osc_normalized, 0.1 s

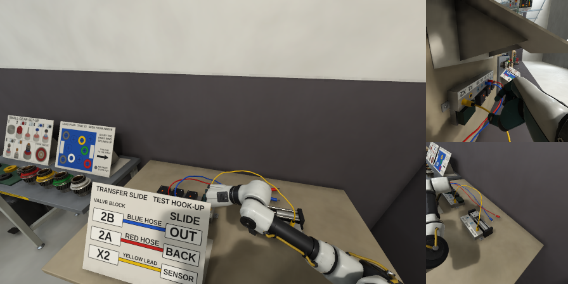R 462 -290 145, 72 -22 -66, 33 94 4, 16, tips 15 25 124, 15 69 125, 7 44 75, -10 40 66, -21 39 59. Base. Head -31 28. Camera 76 -53 654, 74 -46 -49, -52 -85 1

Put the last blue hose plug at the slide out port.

[0.052, -0.042, 0.120, 0.034, -0.026, -0.104, 0.66, 0.000, 0.000, 0.000, 0.000, 0.000, 0.000, 0.000, 0.000, 0.000, 0.000, 0.000, 0.000, 0.000, 0.000, 0.000, 0.000, 0.000, 0.000, 0.000, 0.000]
